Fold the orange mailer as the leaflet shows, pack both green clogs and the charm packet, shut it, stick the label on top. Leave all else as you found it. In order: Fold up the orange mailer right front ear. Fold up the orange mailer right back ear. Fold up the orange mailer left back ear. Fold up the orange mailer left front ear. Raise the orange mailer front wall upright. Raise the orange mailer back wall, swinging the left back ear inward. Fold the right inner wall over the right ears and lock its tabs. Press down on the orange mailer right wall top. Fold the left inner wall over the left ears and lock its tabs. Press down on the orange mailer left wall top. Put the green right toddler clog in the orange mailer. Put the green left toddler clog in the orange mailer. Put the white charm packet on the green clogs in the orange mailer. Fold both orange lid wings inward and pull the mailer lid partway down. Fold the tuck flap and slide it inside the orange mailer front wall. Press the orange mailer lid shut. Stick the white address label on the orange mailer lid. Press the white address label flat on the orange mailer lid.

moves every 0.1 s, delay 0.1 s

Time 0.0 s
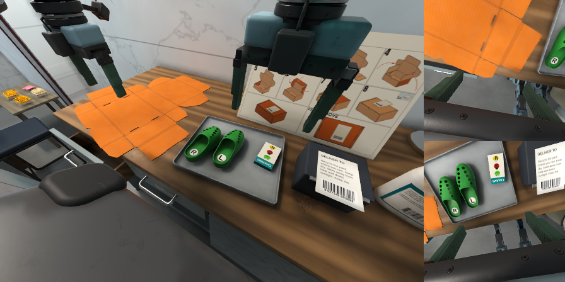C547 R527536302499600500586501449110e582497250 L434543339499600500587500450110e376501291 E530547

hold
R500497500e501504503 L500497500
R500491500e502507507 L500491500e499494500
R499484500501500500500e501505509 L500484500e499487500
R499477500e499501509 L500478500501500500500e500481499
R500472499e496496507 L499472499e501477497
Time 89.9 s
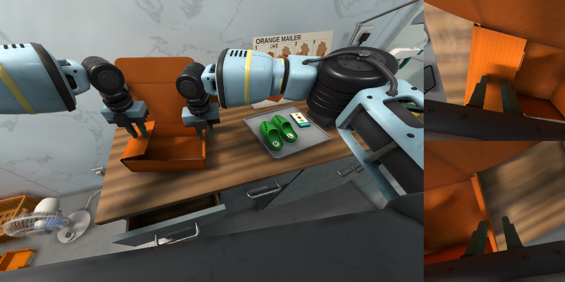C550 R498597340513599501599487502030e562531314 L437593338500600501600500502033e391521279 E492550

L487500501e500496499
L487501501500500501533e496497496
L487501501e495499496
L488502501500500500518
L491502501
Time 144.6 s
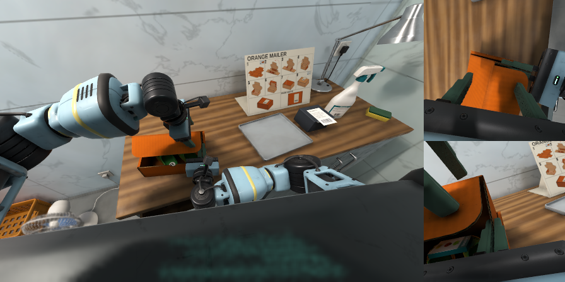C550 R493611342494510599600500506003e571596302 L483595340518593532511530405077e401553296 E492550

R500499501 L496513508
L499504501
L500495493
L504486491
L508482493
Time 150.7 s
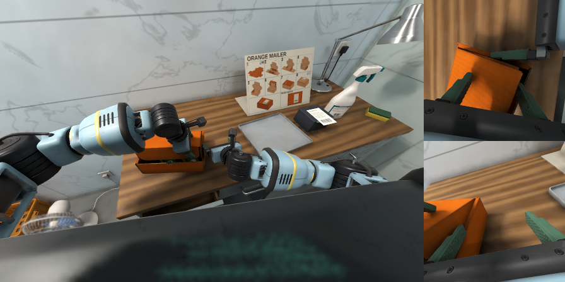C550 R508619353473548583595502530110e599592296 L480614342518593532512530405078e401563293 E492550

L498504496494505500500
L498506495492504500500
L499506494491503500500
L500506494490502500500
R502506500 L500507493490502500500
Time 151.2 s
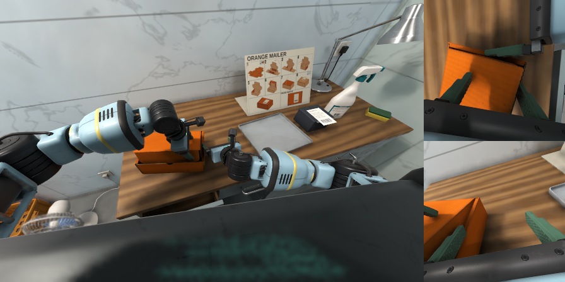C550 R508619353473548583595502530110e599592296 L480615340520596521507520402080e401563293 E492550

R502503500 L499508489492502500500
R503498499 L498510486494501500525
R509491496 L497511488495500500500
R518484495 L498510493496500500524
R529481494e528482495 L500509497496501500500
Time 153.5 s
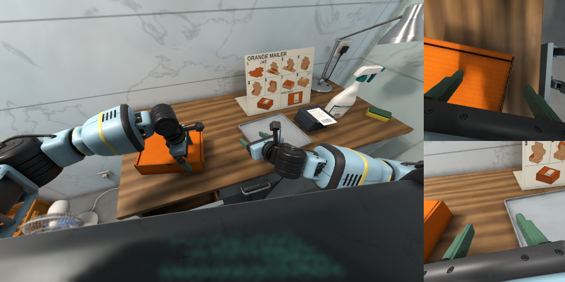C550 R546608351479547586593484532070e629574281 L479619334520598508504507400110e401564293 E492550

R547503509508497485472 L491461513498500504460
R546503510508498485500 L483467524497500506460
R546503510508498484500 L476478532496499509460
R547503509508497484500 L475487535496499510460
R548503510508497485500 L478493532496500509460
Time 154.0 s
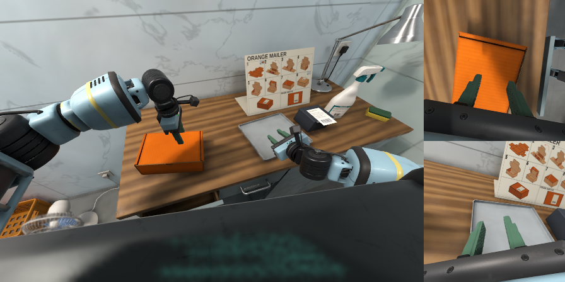C550 R572609356487538591582452532035e640562268 L470602346509600503505503400040e404553297 E492550

R547504510507498485500 L483497524498500507467
R547504510508498485500 L488500516499499504500
R547503511508497485500 L493501508
R547504511507497484500 L498501503500500501500
R547505511508498484500
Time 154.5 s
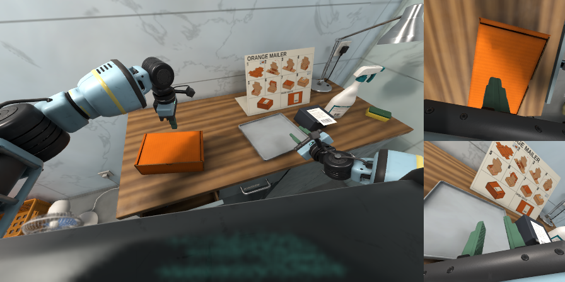C550 R599611361492528596562426527035e644554259 L463601356501600500506500400000e411549300 E492550

R547506512508498485500
R546506512508497485500
R545506512508497485500
R544507512508497485500
R543508512508498485500e496509509
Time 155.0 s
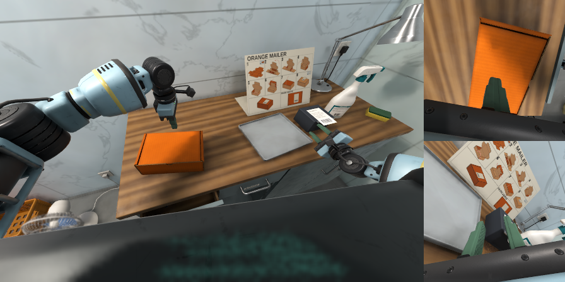C550 R625614367493516599536408517035e645554258 L463601356500600500505500400000e411549300 E492550

R542508513508498485500
R541506514509497485500
R538510511507497486500
R534508510506498487500
R525505508505499490500
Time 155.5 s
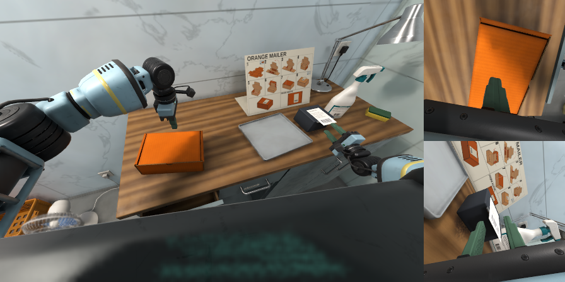C550 R647618374490503599508400504035e641562264 L463601356500600500505500400000e411549300 E492550

R517504505504499493500
R509502502
hold
hold
R500500500
hold
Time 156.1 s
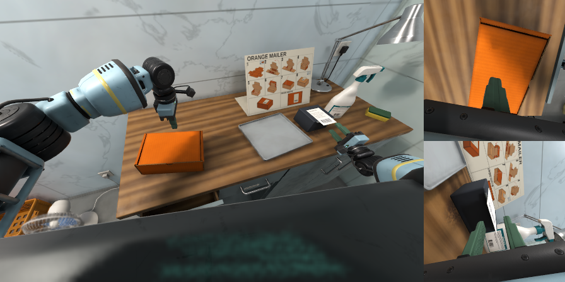C550 R653619376489500599500400500035e638568269 L463601357500600500505500400000e411549300 E492550

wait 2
R501500499
hold
R500500500
hold
R498502512500500500495
R495505533
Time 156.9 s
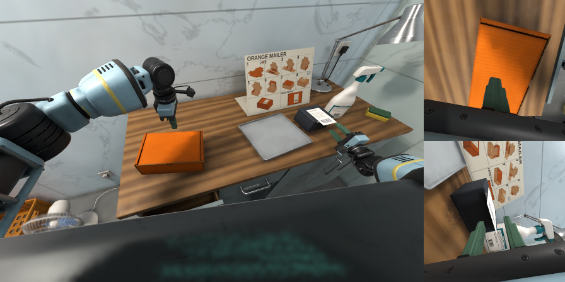C550 R653619376489500599500400500035e638567268 L463601357500600500505500400000e411549300 E492550

R494506536
R497504519
hold
hold
R500500499500501500470
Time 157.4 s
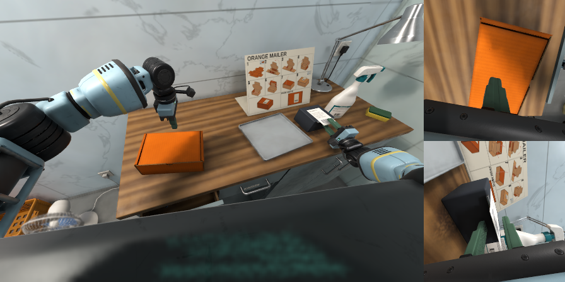C550 R652621387489500599500400500030e631574278 L463601356500600500505500400000e411549300 E492550

hold
hold
hold
hold
hold
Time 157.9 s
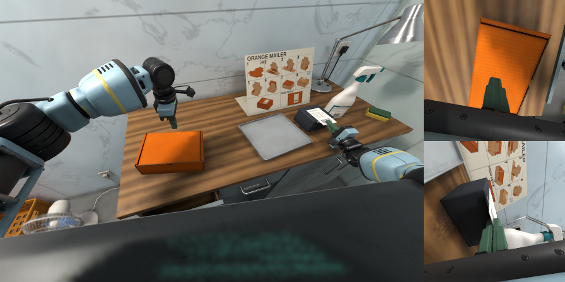C550 R652621387490500599500400499000e631574277 L463601357500600500505500400000e411549300 E492550

R500499499
R500488497
R499475494
R488468489
R475468487500500500500
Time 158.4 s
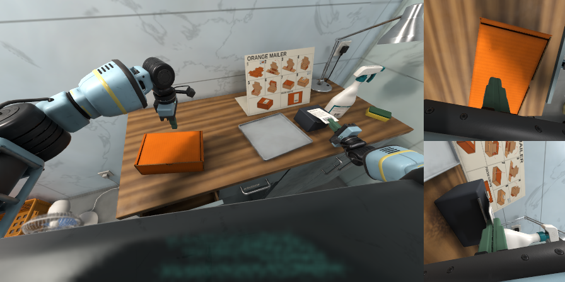C550 R652615386490500600500400500000e635569273 L463601356500600500505500400000e411549300 E492550

R463476487500501500500
R454485488500501500500
R449493488500501500500 L500500500
R449497487500502500500
R450499486
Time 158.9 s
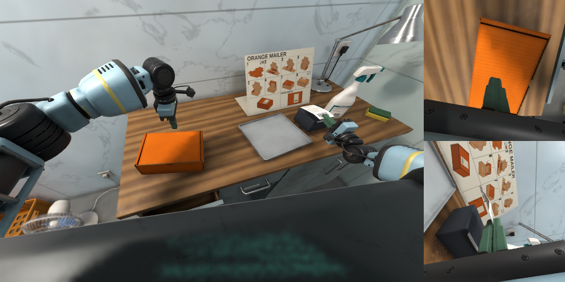C550 R631605379492500600500400500000e642558263 L463601356500600500505500400000e411549300 E492550

R450500486501501500500
R450500486501502500500e497505507
R450500486500502500500
R450499487
R450500486500501500500
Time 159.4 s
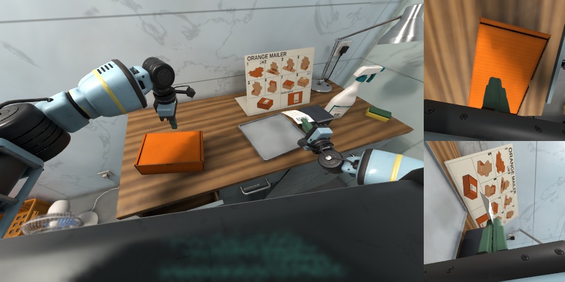C550 R603604371496500600500400500000e641560265 L463601356500600500505500400000e411549300 E492550

R451501486500502500500
R450500487500502500500
R450499487500502500500e483523519
R450500486e479524520
R450500486501501500500e476527520
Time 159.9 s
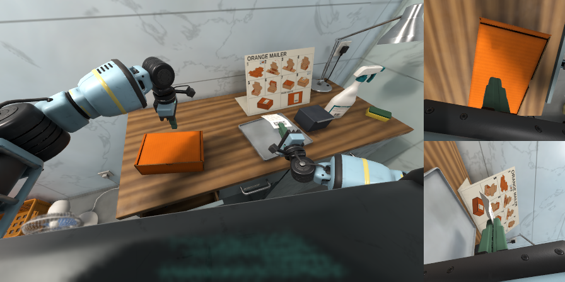C550 R575604364499501600500400501000e635571273 L463600356500600500505500400000e411549300 E492550

R451501487501502500500e472529519
R451502487500502500500e467531519
R450500487500502500500e464530518
R450502486e460529517
R450500486500501500500e458527515
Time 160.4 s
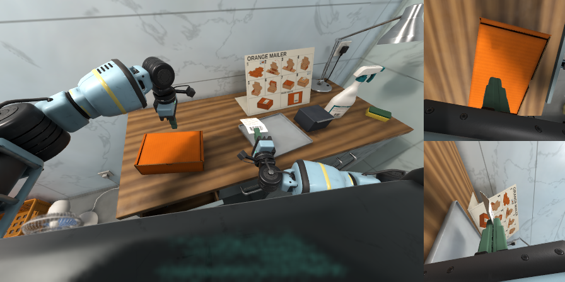C550 R547605357503500600500400500000e618588284 L463601356500600500505500400000e411549300 E492550

R451501487500502500500e454526513
R450502487500502500500e451524511
R450501487500502500500e450521509
R450501486e449518506
R450502486500501500500e448515503
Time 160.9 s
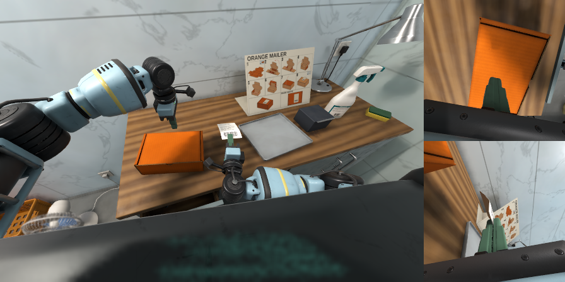C550 R519606350506500600500400500000e592601291 L463601356500600500505500400000e411549300 E492550

R450502487500502500500e447512501
R450502487
R450502487500501500500e447514487
R451502487500502500500e447512482
R451503486e448504486
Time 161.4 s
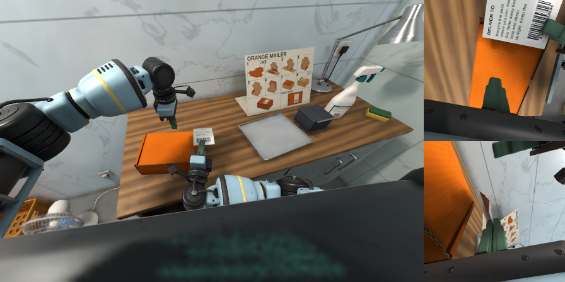C550 R491607343509500600500400500000e563609289 L463601356500600500505500400000e411549300 E492550

R454502487500501500500
R459503489500501500500
R469502492
R479501495
R489501497
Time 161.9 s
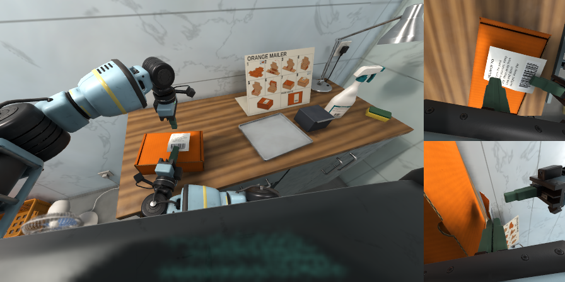C550 R468608336512500599500400500000e538609282 L463601356500600500505500400000e411549300 E492550

hold
R500500500
hold
L500501500
R500504501499501500500 L499505504
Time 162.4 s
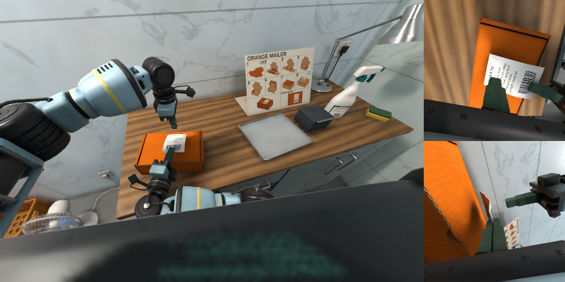C550 R465608336511500599500400500000e535608281 L463601356500600500505500400000e411549300 E492550

R500508501498501500500 L499510508
R499512501498500501500e499498503 L499515510
R499514502497500501500e500497504 L499519510
R499514503497500500500e499498502 L499523508
R499513502497500500500e499499501 L499524505
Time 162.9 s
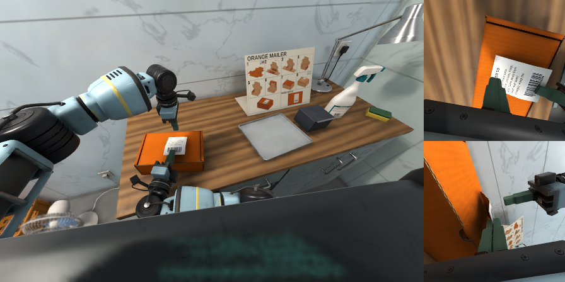C550 R464614336512504599500400504000e534608282 L463608360500600500505500400000e414552301 E492550

R500510501e500499501 L500522502
R500506500498500500500 L501520500
R500503500 L500515501
L500512500
R500500501 L500508500
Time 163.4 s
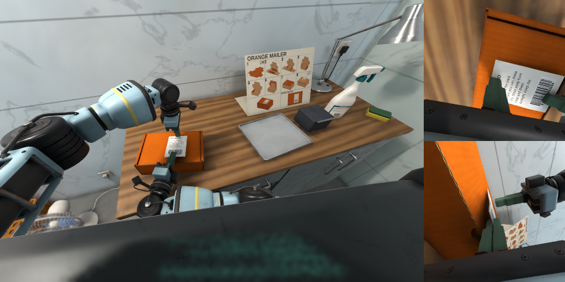C550 R464618337512507599501400507000e534607282 L462619361500600500505500400000e416558301 E492550

L500507500e501500500
R500500501 L500506500
R500501501e500497504 L500505500
Re500497505
hold
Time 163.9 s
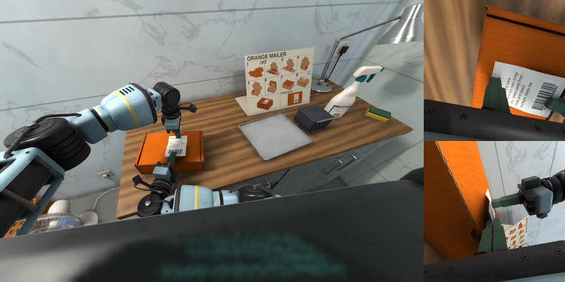C550 R464618338512507599500400507000e534607283 L462621362500600500505500400000e416558301 E492550

hold
R500500501
R500500501500500501512
R500497501
R499496498 L500504500
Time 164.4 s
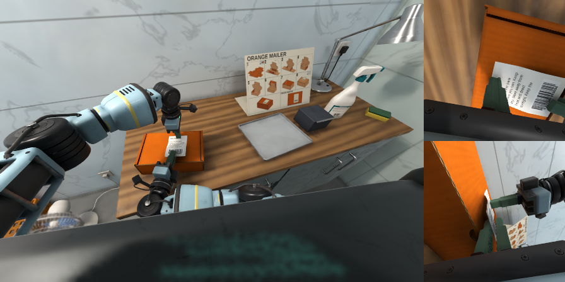C550 R464617338512507599501400507011e534606284 L462621362500600500505500400000e416558301 E492550

R499494482e499500500
R499492464e497498502
R512488464e509505498
R527484475e525518490 L500503499500500500525
R540484487e538524484 L500499492
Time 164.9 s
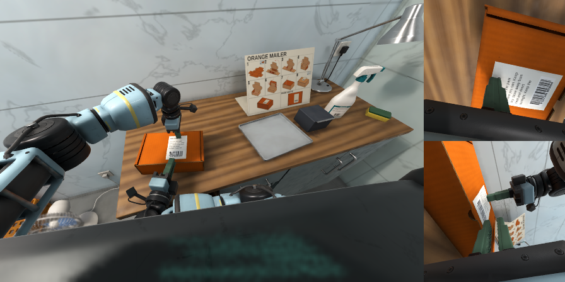C550 R467612324512507599501400507012e535607283 L463621362500600500505500400000e417558301 E492550

R546486495e544524481 L500494483499500500536
R548487500e546521478 L500494476
R548491502e546519474 L501499471
R546494502e542516472 L501505479
R542495503e537512472 L501506493
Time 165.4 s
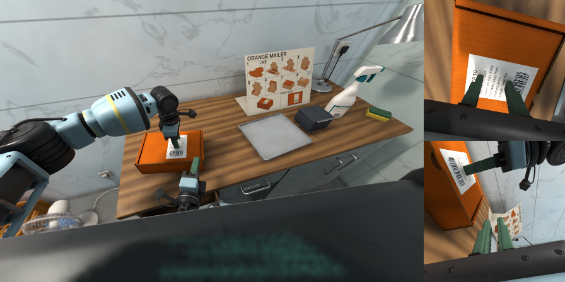C550 R492606322511508599501400508012e558619272 L463620350500600500505500400040e409558298 E492550

R532497503e528508476 L501506499
R521499502e519503486 L500504500
R511500500 L500499498
L500495496500500500500
L500496490
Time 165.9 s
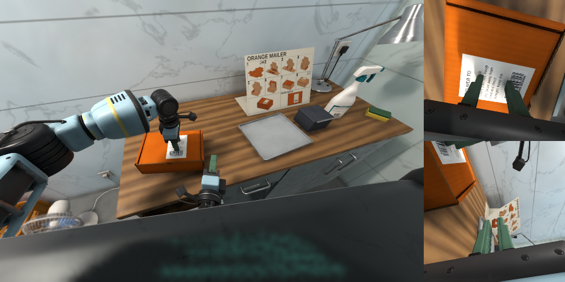C550 R504605323512507599501400507012e571622262 L463621349500600500505500400040e407559297 E492550

L501499484
L500503487
L500505495
L500505499
L501504500
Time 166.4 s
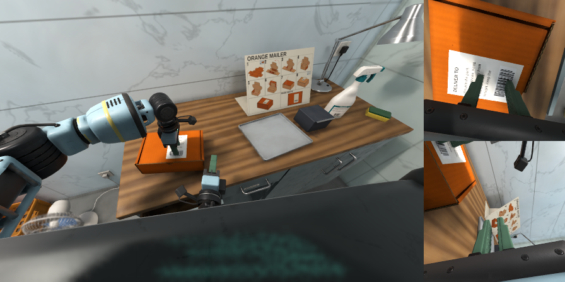C550 R504605323512507599501400507012e571622262 L463622344500600500505500400040e404560296 E492550

hold
L500503500
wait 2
R504497500 L500500500
R508492498 L500497500500500500540
R512488497 L500486500500500500540
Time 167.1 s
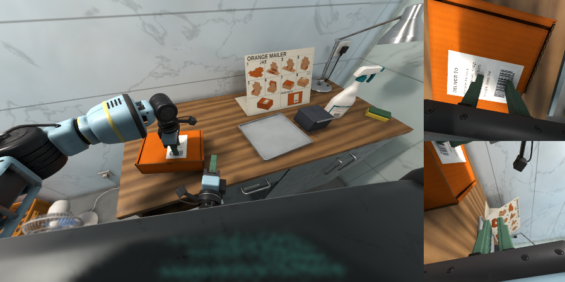C550 R505604322512507599501400507012e572622262 L463622344500600500505500400041e404560296 E492550

R515486496 L499473500500500500540
R516486496 L496463499500500500540
R515486497500500500540 L490459497499500500537e489477498
R514486497500500500540 L476464495e479479492
R512488498500500500540 L462474493500500500500e470486484
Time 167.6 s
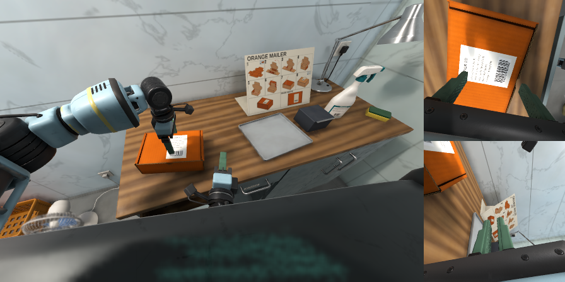C550 R513597320512507599501400507018e577622262 L461606343500600500505500400102e401552296 E492550

R508491499501501500540 L454483491e467492479
R506493499501501500540e502500495 L453488491e468493476
R503497499500500500540e501502494 L457494491
R501500500500500500535 L462496492
R500501500 L471499494
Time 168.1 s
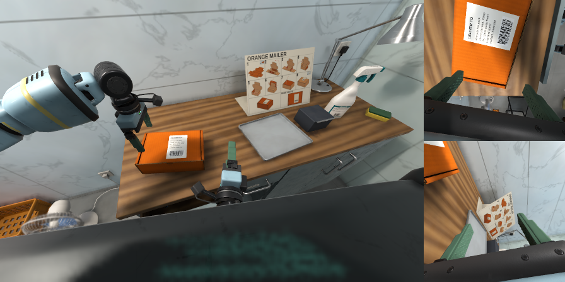C550 R517592320512507599501400507090e580622261 L438597339500600500506500400110e384547285 E492550

L480500497
R500500500 L490500498
L497500499
hold
hold
